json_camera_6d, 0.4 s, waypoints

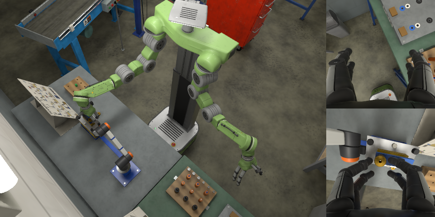R -480 61 1470, -4 51 86, -86 -45 23, 34, tips 18 -25 147, 18 25 147, -18 24 147, -18 -24 147. L 477 384 1239, 20 83 53, -93 33 -18, 126, tips 18 74 147, 18 -74 147, -18 -74 147, -18 74 147. Base. Camera 1505, 4 -51 -86
{"right": {"position": [-0.480, 0.061, 1.470], "rotation": [-0.503, 0.733, -0.458, -0.864, -0.449, 0.229], "gripper": 0.034, "thumb": [0.018, -0.025, 0.147], "index": [0.018, 0.025, 0.147], "middle": [-0.018, 0.024, 0.147], "ring": [-0.018, -0.024, 0.147]}, "left": {"position": [0.477, 0.384, 1.239], "rotation": [0.323, 0.454, -0.830, -0.925, 0.335, -0.177], "gripper": 0.126, "thumb": [0.018, 0.074, 0.147], "index": [0.018, -0.074, 0.147], "middle": [-0.018, -0.074, 0.147], "ring": [-0.018, 0.074, 0.147]}, "base": [0.000, 0.000, 0.000]}

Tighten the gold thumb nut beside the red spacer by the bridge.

{"right": {"position": [-0.481, 0.061, 1.471], "rotation": [-0.434, 0.767, -0.473, -0.900, -0.391, 0.192], "gripper": 0.026, "thumb": [0.018, -0.019, 0.147], "index": [0.018, 0.019, 0.147], "middle": [-0.018, 0.019, 0.147], "ring": [-0.018, -0.019, 0.147]}, "left": {"position": [0.478, 0.384, 1.239], "rotation": [0.324, 0.454, -0.830, -0.925, 0.335, -0.178], "gripper": 0.126, "thumb": [0.018, 0.074, 0.147], "index": [0.018, -0.074, 0.147], "middle": [-0.018, -0.074, 0.147], "ring": [-0.018, 0.074, 0.147]}, "base": [0.000, 0.000, 0.000]}
